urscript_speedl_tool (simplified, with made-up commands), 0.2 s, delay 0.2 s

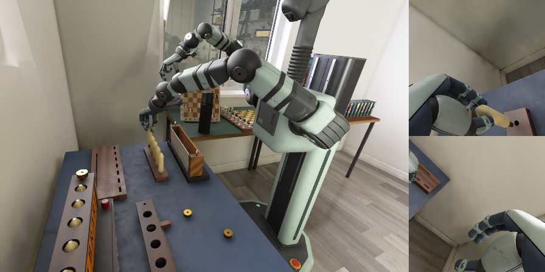R -149 172 1012, 1 100 0, -97 0 -24, 33, tips 13 16 105, 20 62 106, 6 62 105, -8 33 56. L -191 346 789, 0 100 0, 82 0 -58, 12, tips 12 -27 104, 18 -53 106, 3 -50 104, -8 -34 56. Base. Camera 463, 4 41 91, 99 -10 0

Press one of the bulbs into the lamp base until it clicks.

right: speedl(in_tool([0.000, 0.000, 0.000, 0.00, 0.00, 0.00]), a=5)
right: rq_move(150)
right: set_thumb([0.000, 0.000, 0.000])
right: set_index([0.000, 0.000, 0.000])
right: set_middle([0.000, 0.000, 0.000])
right: set_ring([0.000, 0.000, 0.000])
left: speedl(in_tool([0.002, 0.014, -0.122, -0.01, 0.00, 0.07]), a=5)
left: rq_move(255)
left: set_thumb([0.000, 0.000, 0.000])
left: set_index([0.000, 0.000, 0.000])
left: set_middle([0.000, 0.000, 0.000])
left: set_ring([0.000, 0.000, 0.000])
set_base([0.000, 0.000, 0.00])
